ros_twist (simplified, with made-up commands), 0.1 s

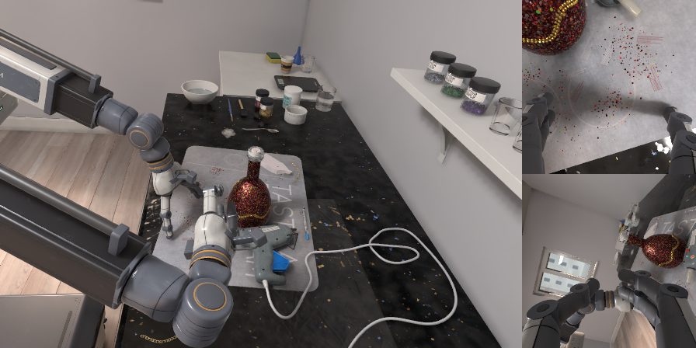R 658 -190 248, 14 99 -5, 36 -9 -93, 22, tips 0 -20 146, 12 19 147, -12 19 147. L 584 31 29, 36 -5 -93, -50 -85 -15, 126, tips 0 75 145, 12 -74 147, -12 -74 147. Camera 617 -738 690, 16 81 -56, 99 -11 11

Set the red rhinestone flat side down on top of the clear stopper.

right_twist: {linear: {x: 0.000, y: 0.000, z: 0.000}, angular: {x: 0.00, y: 0.00, z: 0.00}}
right_gripper: {position: 0.022}
right_thumb: {thumb_x: 0.000, thumb_y: 0.000, thumb_z: 0.000}
right_index: {index_x: 0.000, index_y: 0.000, index_z: 0.000}
right_middle: {middle_x: 0.000, middle_y: 0.000, middle_z: 0.000}
left_twist: {linear: {x: -0.076, y: -0.001, z: -0.002}, angular: {x: 0.00, y: 0.00, z: 0.00}}
left_gripper: {position: 0.126}
left_thumb: {thumb_x: 0.000, thumb_y: 0.000, thumb_z: 0.000}
left_index: {index_x: 0.000, index_y: 0.000, index_z: 0.000}
left_middle: {middle_x: 0.000, middle_y: 0.000, middle_z: 0.000}
